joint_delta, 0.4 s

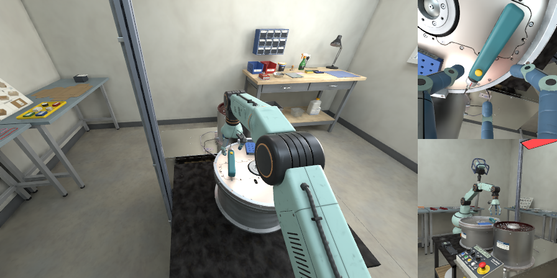R joints -1 43 46 -2 75 -75, 662 9 256, 11 -3 -99, 23 97 0, 77, tips 0 -47 146, 40 23 147, -40 23 147. Torso joints 233. Base. Head -8 36. Camera 62 197 747, 81 -12 -58, -14 -99 0

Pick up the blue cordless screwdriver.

R503503507499488498501t500500501i500500500m500500500
